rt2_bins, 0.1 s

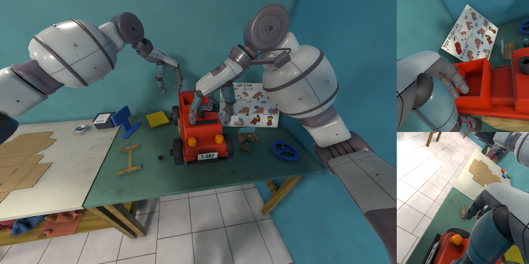R 545 -104 1171, 2 1 -100, 0 100 1, 65, tips 21 0 153, 21 115 155, 9 55 93. L 821 25 1167, 2 0 -100, -51 86 -1, 46, tips 21 -25 153, 34 -91 154, 8 -92 154. Base. Head -9 41. Camera 201 -14 1415, 75 -11 -65, -15 -99 0

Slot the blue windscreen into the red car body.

0 128 128 128 128 128 128 116 128 128 128 128 128 128 128 128 128 128 128 128 128 128 128 157 128 128 128 128 128 128 128 128 128 129 128 128 128 128
